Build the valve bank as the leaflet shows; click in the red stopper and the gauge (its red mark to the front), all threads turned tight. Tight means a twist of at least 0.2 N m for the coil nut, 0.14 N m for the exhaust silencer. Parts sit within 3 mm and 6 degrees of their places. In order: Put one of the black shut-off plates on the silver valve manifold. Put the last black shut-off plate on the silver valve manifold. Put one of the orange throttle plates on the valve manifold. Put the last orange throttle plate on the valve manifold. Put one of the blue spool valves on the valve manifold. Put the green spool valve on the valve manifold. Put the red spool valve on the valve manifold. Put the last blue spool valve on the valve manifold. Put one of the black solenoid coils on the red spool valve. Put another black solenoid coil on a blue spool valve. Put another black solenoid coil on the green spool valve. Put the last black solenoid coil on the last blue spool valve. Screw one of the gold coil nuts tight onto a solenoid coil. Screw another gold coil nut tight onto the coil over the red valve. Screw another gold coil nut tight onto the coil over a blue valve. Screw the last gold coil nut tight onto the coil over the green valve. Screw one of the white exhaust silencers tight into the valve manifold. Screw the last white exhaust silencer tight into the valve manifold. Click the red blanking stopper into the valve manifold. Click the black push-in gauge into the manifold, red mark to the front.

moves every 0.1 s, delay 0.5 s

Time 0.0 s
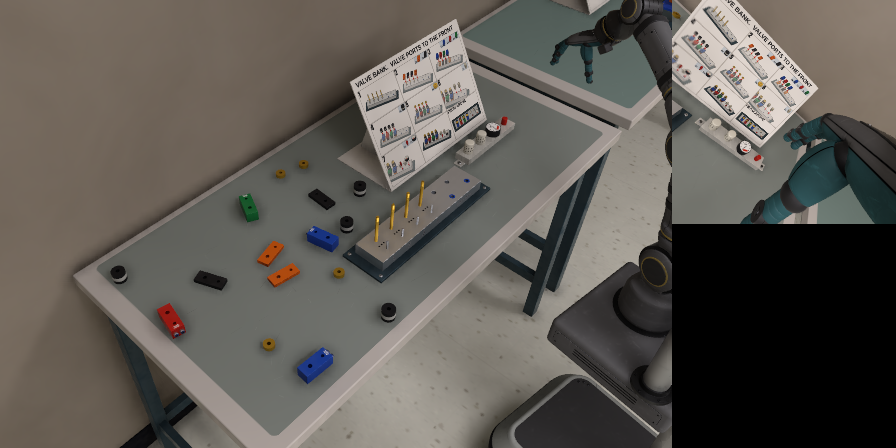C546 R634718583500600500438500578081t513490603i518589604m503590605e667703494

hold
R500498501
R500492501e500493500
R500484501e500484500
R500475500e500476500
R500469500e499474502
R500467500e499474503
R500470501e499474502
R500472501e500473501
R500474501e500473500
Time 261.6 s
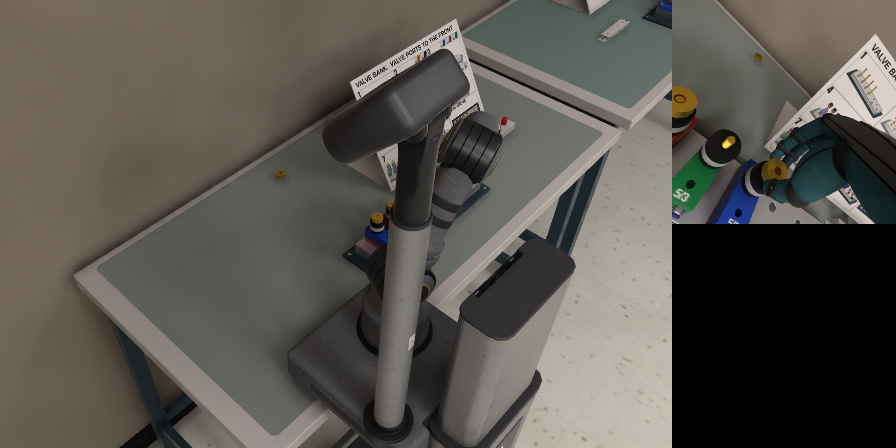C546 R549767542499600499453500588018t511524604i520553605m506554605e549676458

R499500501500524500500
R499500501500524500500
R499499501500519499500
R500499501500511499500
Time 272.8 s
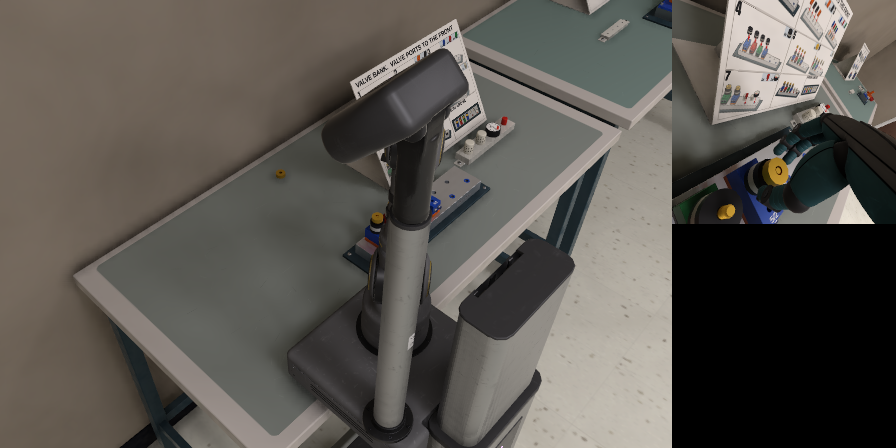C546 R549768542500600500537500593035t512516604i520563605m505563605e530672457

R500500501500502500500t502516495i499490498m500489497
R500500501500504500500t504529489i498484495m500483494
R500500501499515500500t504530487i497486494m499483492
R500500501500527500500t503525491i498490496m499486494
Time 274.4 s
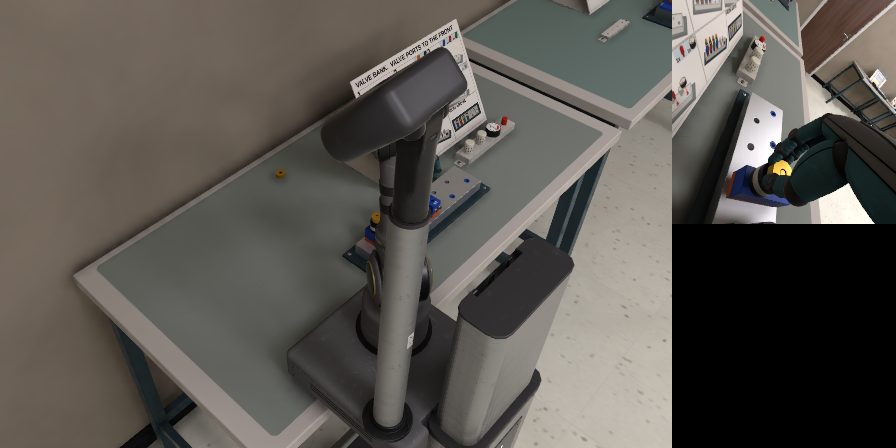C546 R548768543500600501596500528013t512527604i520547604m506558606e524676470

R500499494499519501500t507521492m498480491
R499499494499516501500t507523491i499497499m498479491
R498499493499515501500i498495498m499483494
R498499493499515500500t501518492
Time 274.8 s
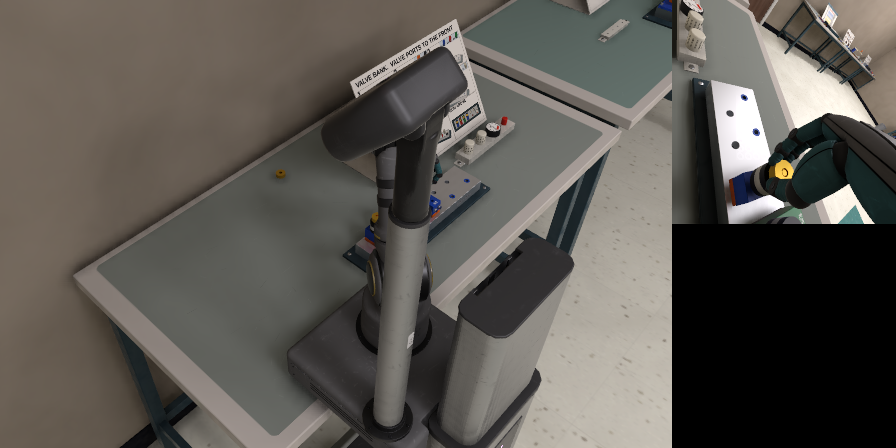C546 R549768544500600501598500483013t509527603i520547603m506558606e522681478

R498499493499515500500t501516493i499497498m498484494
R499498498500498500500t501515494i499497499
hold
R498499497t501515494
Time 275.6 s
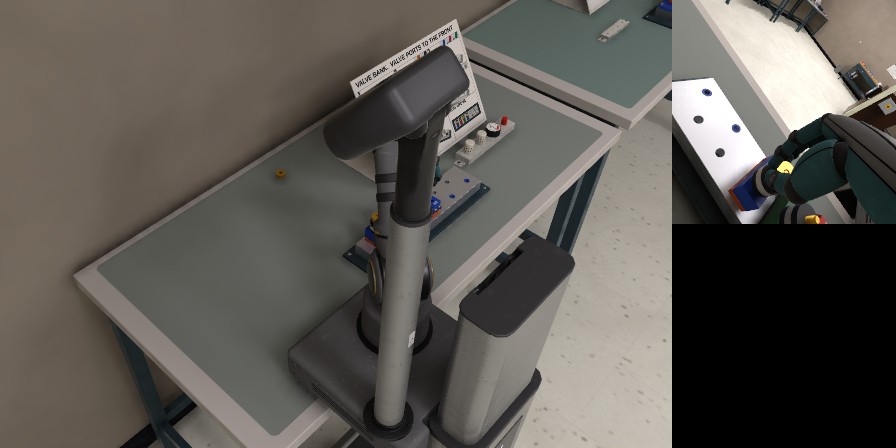C546 R550768544501600501589500455006t514531603i519543602m507557606e522685483

R498498497t500499500i500501501m500500499
Rt500499500i500502501m500501500
Rt500499499i500503500m500502499
Rt500498500i500504500m500502499
Rt499493500i501510501m500505499
Rt499491501i501516502m499505499
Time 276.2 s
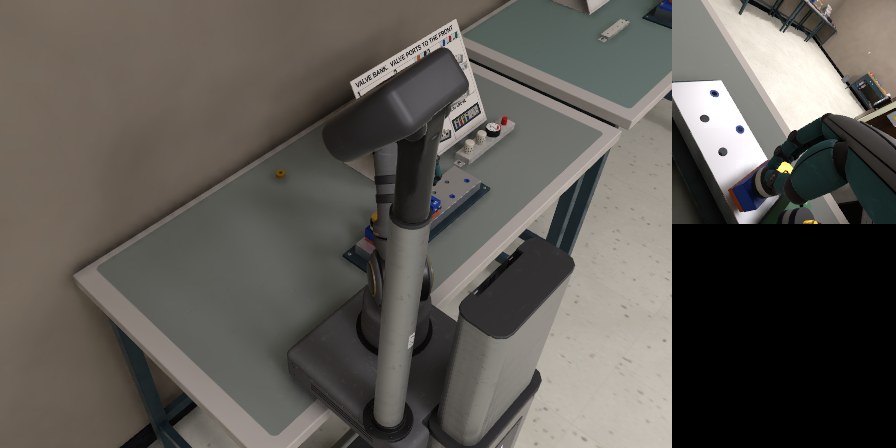C546 R550768544501600501591500459007t514530603i519542602m506558607e522684483

Rt499492501i501520502m499503499
Rt499496501i500513502m499497500
R499500501t499495501m500499500
R499500503i500500501m500499501
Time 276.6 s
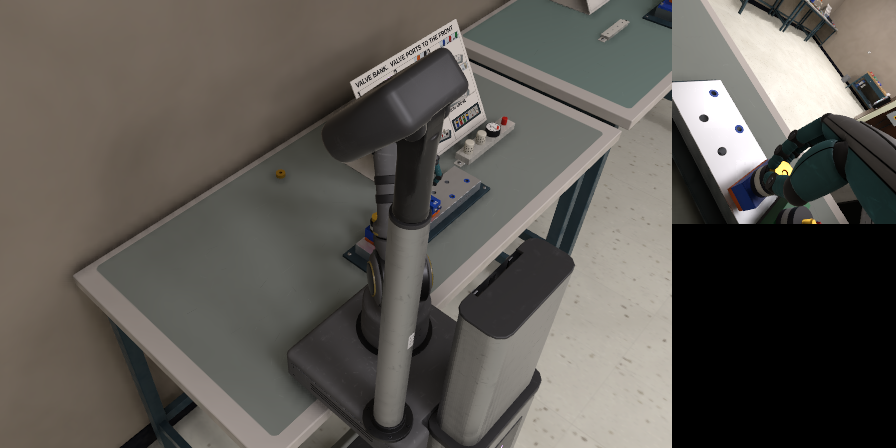C546 R549768544501600501591500458012t515528603i519544602m506561606e522684483

R499500503m500501500
Rm500499500
R500500499500497500500m500499500
R500499496499491501500
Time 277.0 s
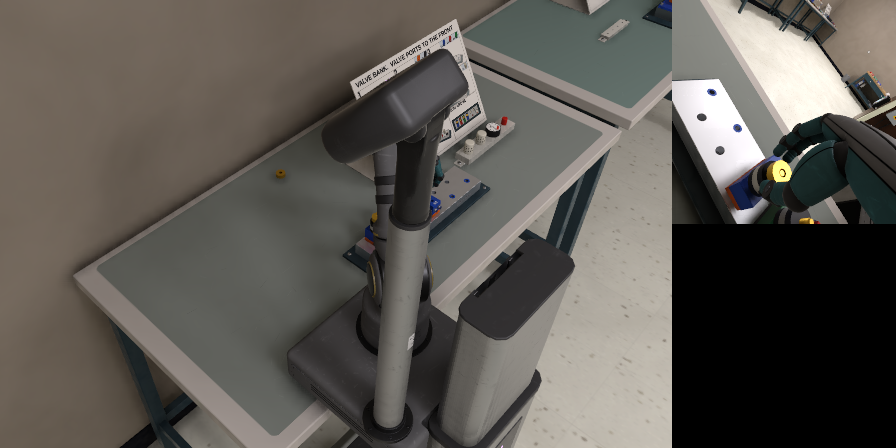C546 R549768544501600501591500458031t513520604i520563605m505563605e522684483

R500499493499477501500
R500499491499461500500
R500500492500452500500
R499499494500451500500
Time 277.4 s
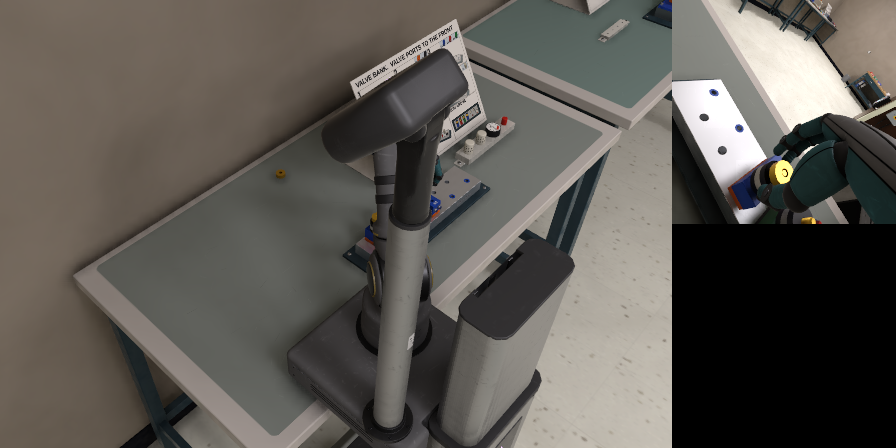C546 R549768544500600501591500458034t513516605i520563606m505563605e522685483

R499499498500455500500
R499499499500459500500
R500500500500468500500
R500500500500481500500
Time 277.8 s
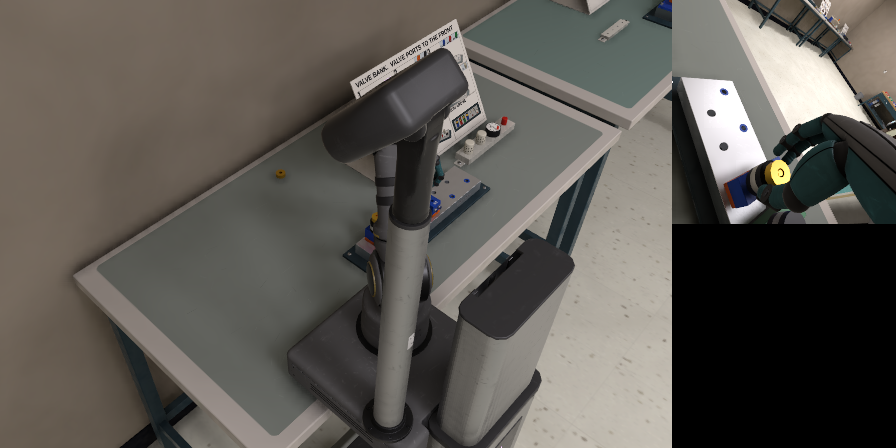C546 R549768542500600500599500485033t513516605i520562606m505562606e523679475

hold
hold
hold
R499500503t500503500i500496500m500496500
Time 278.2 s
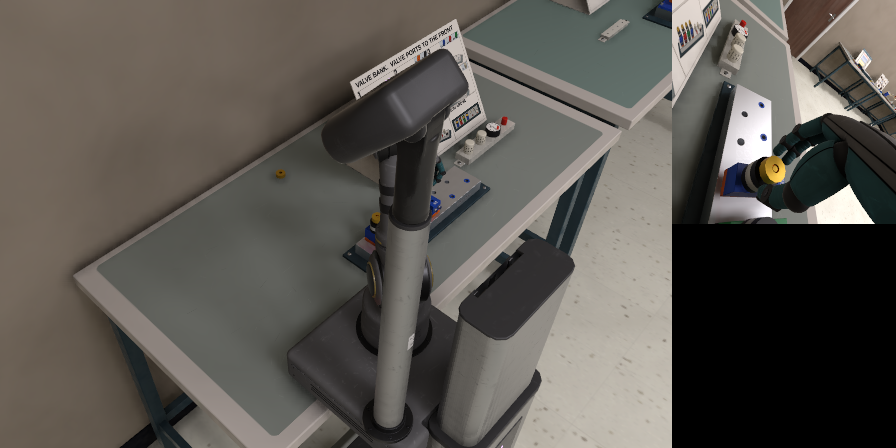C546 R549768541500600500593500536033t513516605i520562606m505562606e525674465

R499500505501501500500t500509500i500490500m500494500
R499501505500502500500t500510500i500494500
R499500503500502500500t500505500i500493500m500494500
R499500502500502500500t500500499i500498500
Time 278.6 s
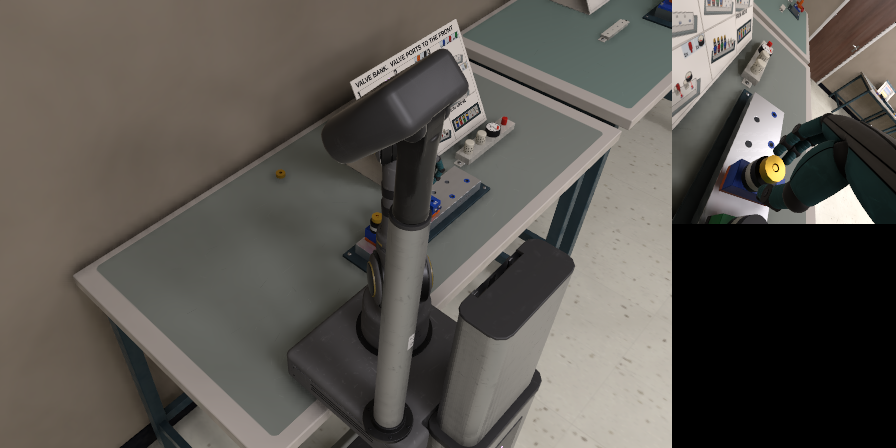C546 R549768541500600500588500547033t513516605i520562606m505562606e525674464

R500500501500502500500t502513496i499493498m500494497
R499500501500502500500t503525490i498488495m499489494
R499500501500504500500t505533485i497484493m499485492
R500499501500515500500t505532485
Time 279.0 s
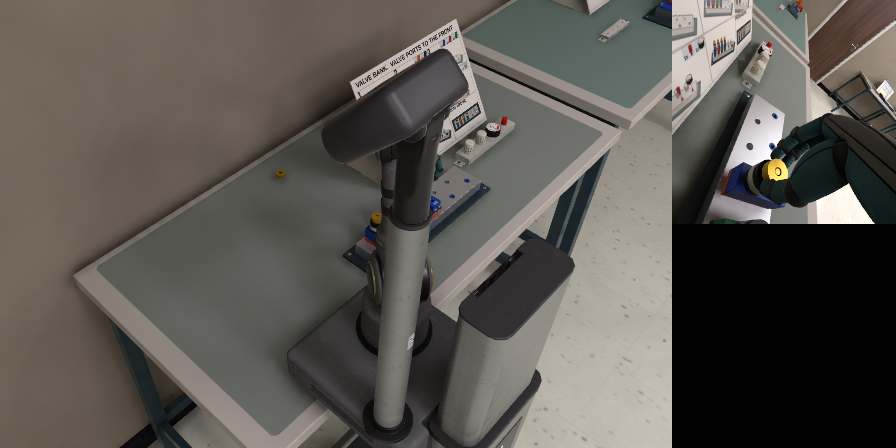C546 R549768542500600500589500545021t512522605i520555606m505557606e525674465

R501499501500526500500t506532485i497485494m500484493
R501499500500536500500
R501499499500539500500t508531486
R501499499500541500500t510529487i498487495m500485493e497514526
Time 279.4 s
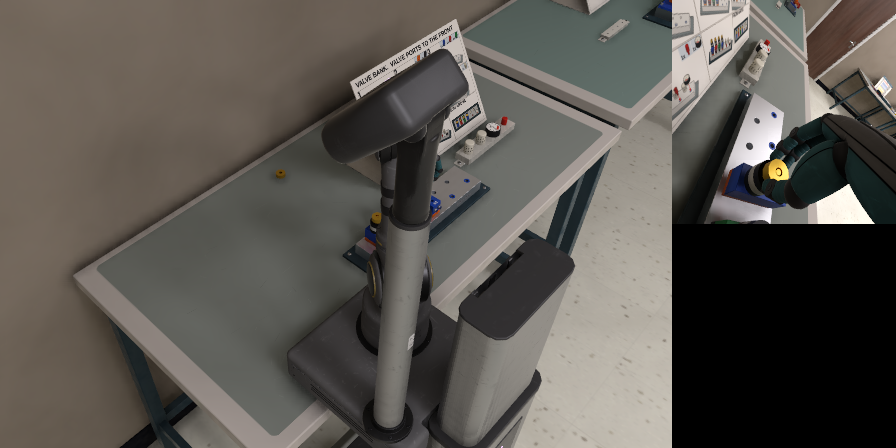C546 R549768542500600500590500543017t511524604i520552605m504555605e525675465

R500499499500540500500t512527489i498488496m499487494
R500499499500541500500t514525491i498489497m499488495
R500499499499539500500t515523492i497491497
R499500498499532500500t510521492i498492497
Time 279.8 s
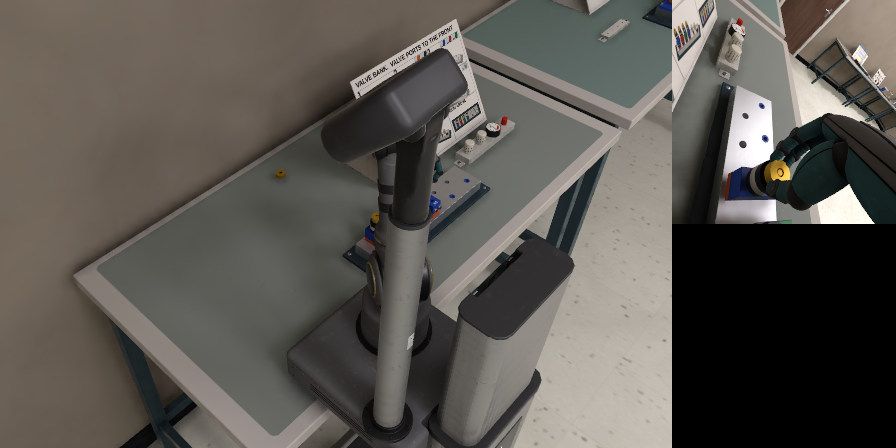C546 R549768543500600500599500511016t506525603i520552605m505555605e523677472

R499500497499524500500t508519493i498494497m499488495
R499500497500517500500t507518494i498494498
R499499497500515500500i498494498
R499499499500495500500
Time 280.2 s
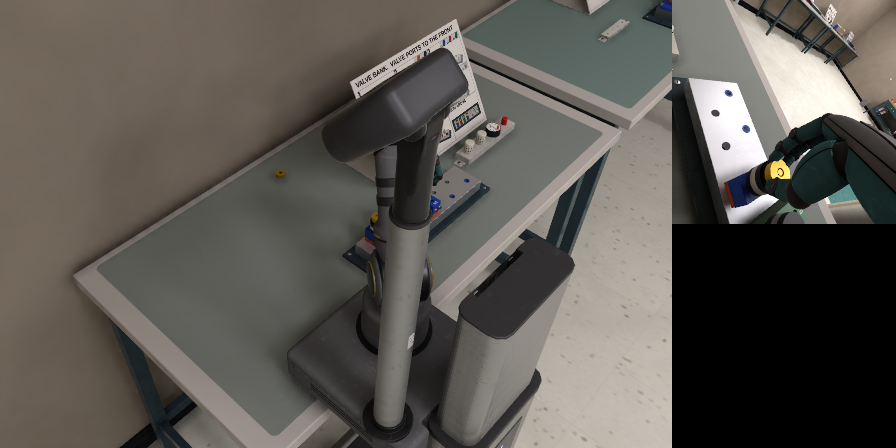C546 R549768543500600501594500466015t511525604i520550605m506556605e522683480

Rt501514495m499487495
hold
R497499498500497500500t497511496
hold
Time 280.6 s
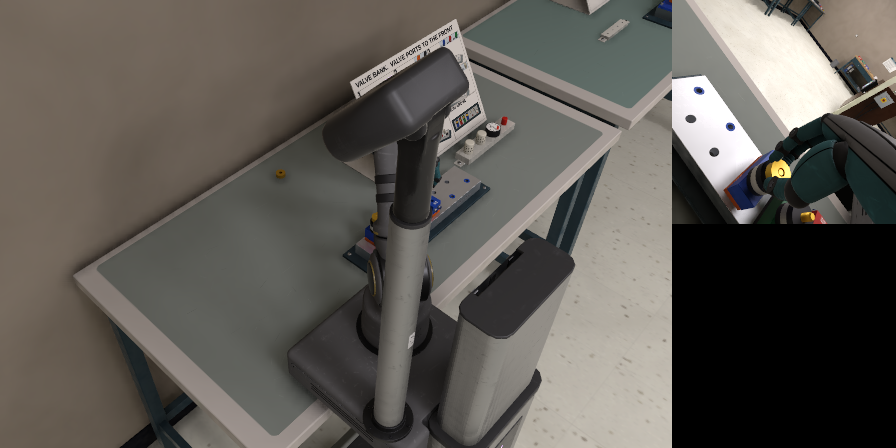C546 R550768543500600501583500445013t516528603i520549604m506557605e522686485

Rt498506498i500498499m500494498
R497498498t501500500i501500500m500499500
Rt500499500i500501500m500501500
R498497498t500499500i499501500m500501500
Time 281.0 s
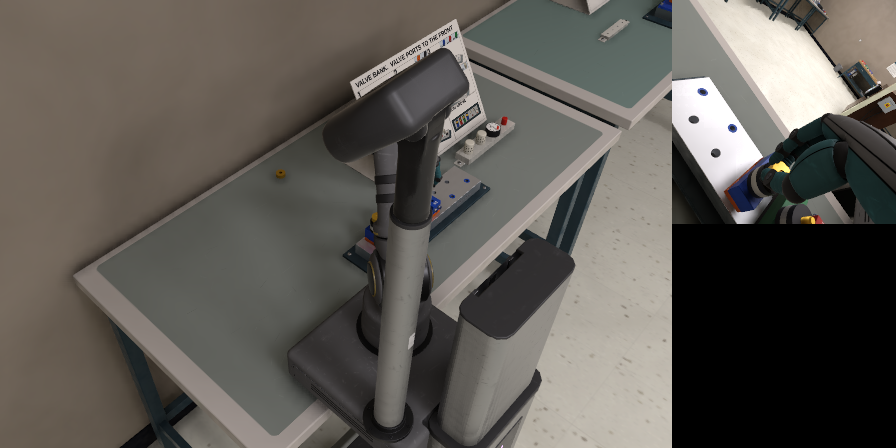C546 R550768543500600501587500451010t518529603i519549604m505556605e522685484

R498498499t499498500i499502500m500501500
Rt499497500i499502500m500502500
Rt497493500i500508500m500505499
Rt495492501i500509500
Rt495494501i500509500m500502500
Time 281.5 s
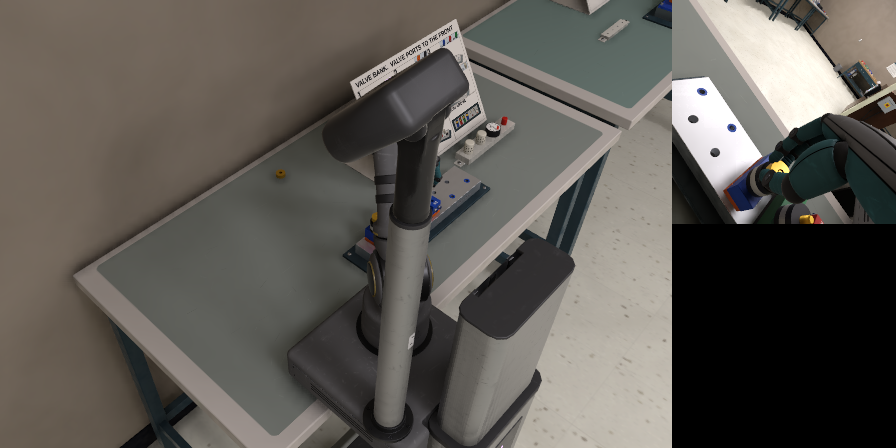C546 R550768543500600501587500451014t519528603i520551605m506558606e522685483

Ri500503500m500499500
R500500500500498500500t498498500
R501501499500488500500
R501502498499477500500
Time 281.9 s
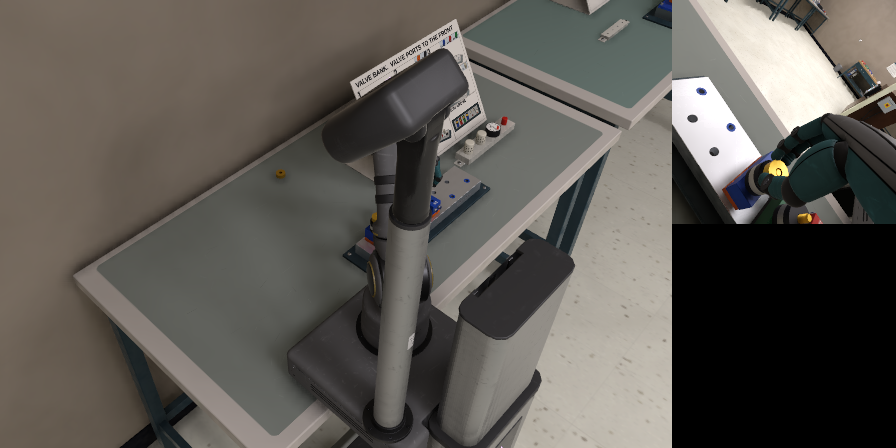C546 R549767543500600501587500451026t517522604i520558605m506562605e522685483

R500502498499468500500
R500501499500464500500
R499500500500463500500
R499499500500463500500
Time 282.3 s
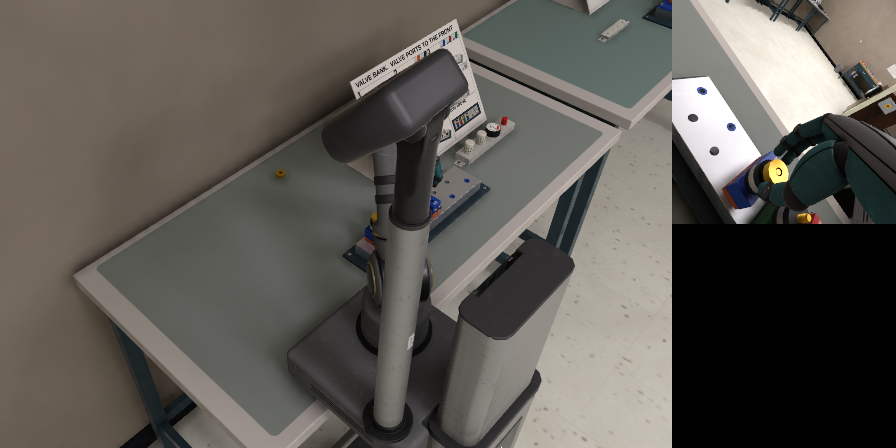C546 R549767543500600500589500454031t513518604i520562605m506561605e522684483

R499499500500463500500
R499499500500464500500
R499500500500464500500
R499500500500466500500
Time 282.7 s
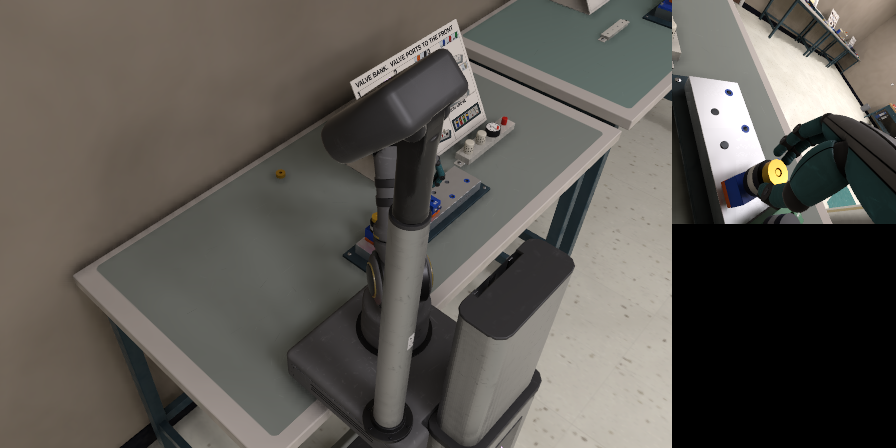C546 R550768542500600500600500490031t513518604i520562605m506561605e522680476

R499500500500475500500
hold
hold
hold
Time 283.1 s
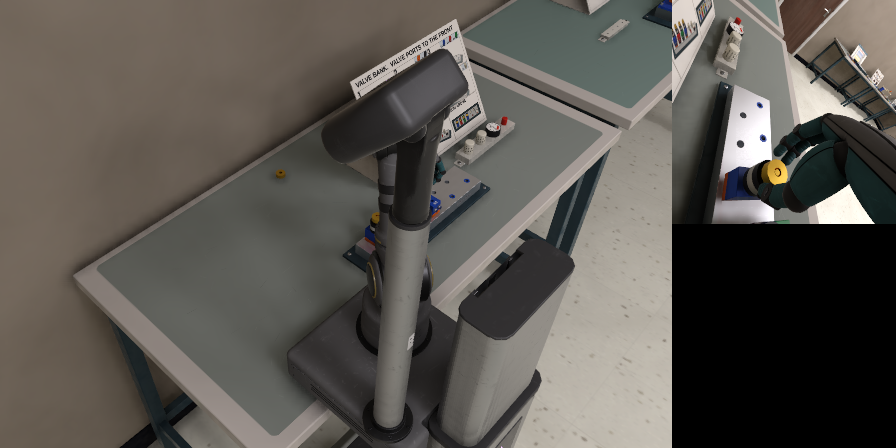C546 R549768542500600500595500532031t513518604i520562605m506561605e524675468

hold
R500500501500501501500t500505500i500495500m500495500
Rt500509500i500490500m500490500
R500500502500502501500t500507499i500497500m500497499
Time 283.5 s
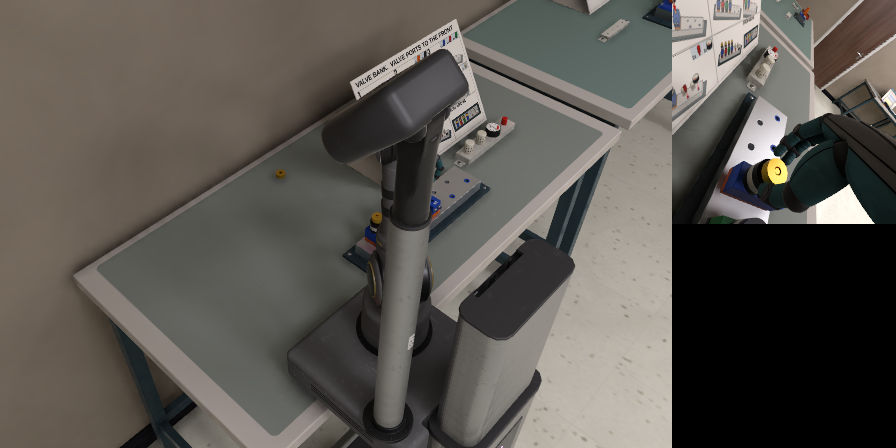C546 R549768542500600500586500552031t513518604i520562605m506561605e525674464

Rt500498500m500499500
R500499501500502500500i500496500
R500499501500503500500t501511497i499493498m499493498
R500500500500508500500t502525491i499487496m499488495
R499500500500514500500t504534485i498485494m499484493
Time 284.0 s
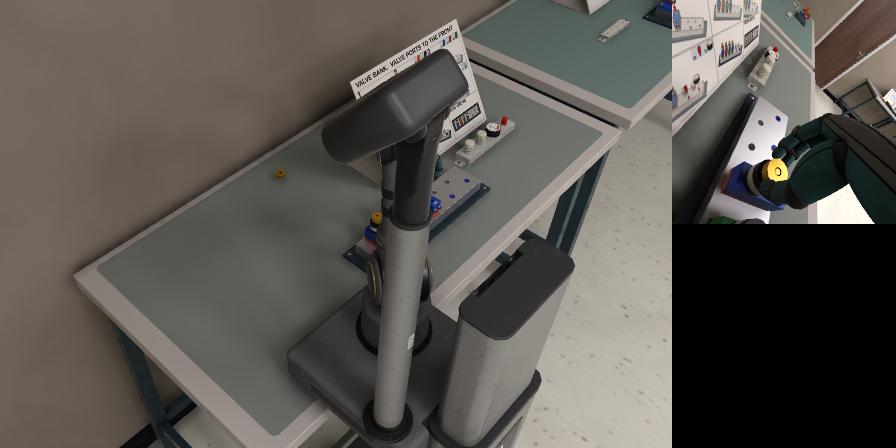C546 R549768542499600500586501551020t513522604i520555605m506556605e525674464

R500500500500518500500t504532486
R500499500500520500500m499484493
R501500499500521500500
R501500499500521500500i498488495
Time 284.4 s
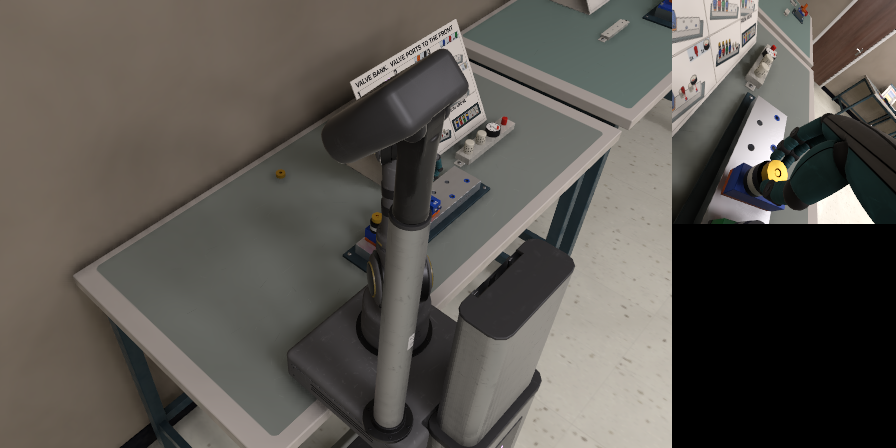C546 R549768542499600500588501548017t513523604i520552604m505554605e525674465

R501500498500521500500t507529487i498490496
R500500499500520500500t508527489m500485493
R500500499500516500500t509526490i497491497
R501500499500512500500t510524491m501486494e502504508
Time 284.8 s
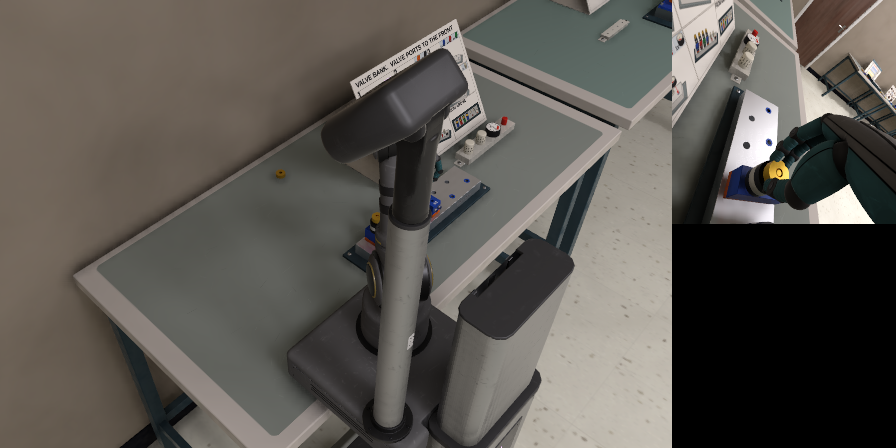C546 R549768543499600500596501528016t510524604i520550604m505555605e524676468

R501499498500509500500i497492497
R501500498499508500500t512523492
R500500498499508500500t512522492m499486494
R500500498499508500500t513522492
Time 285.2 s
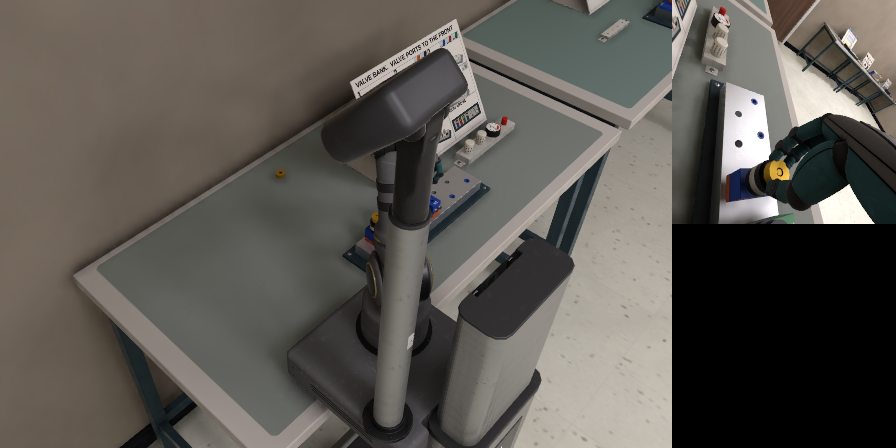C546 R549768543499600501600501507015t507525603i521550604m504555605e522678472

R500499500500499500500i497493497
Rt514522492
hold
hold
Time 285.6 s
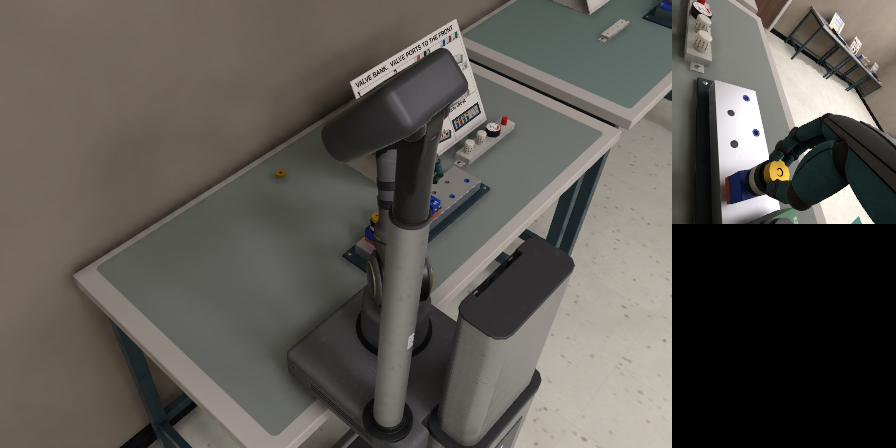C546 R549768543500600500600501498016t507524603i521551604m506555605e523679474

hold
Rt511517495i498494498m499489496
R500499499t504506499i499498499m500496499
R500498499t500499500i500501500m500501500
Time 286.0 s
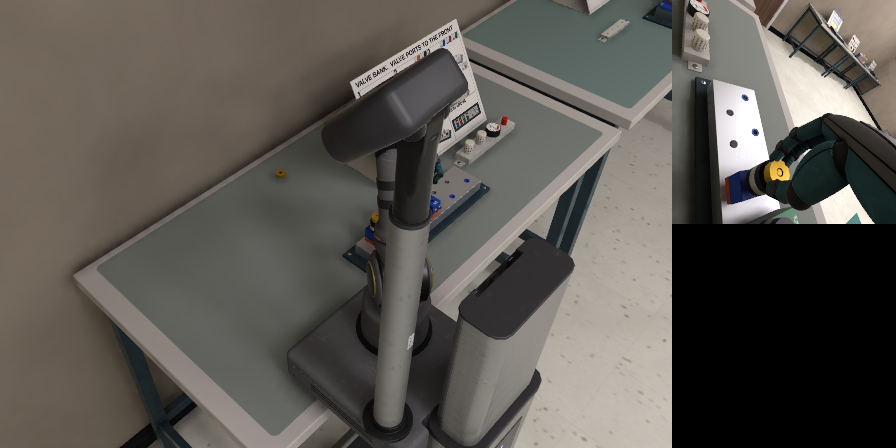C546 R549768543500600500600500499016t508524604i520551604m506556605e523679474

Rt500499500i500502500
R500498499t501498500i500502500m500502500
Rt501498500i500502500m500502500
Rt501495500i500504500m500505500
Rt503496500i499506500m500503499
Rm500501500
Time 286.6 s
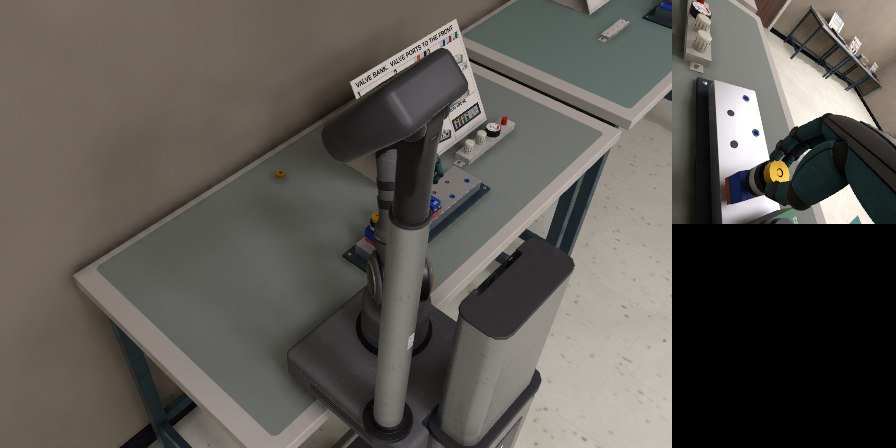C546 R549768543500600500600500499021t507522604i521553605m505557606e523678474

Rt503500501i499503501
R499495501t502497500i500504500m500503500
R499485501500499500500
R492478503500495500500t501498500i500503500
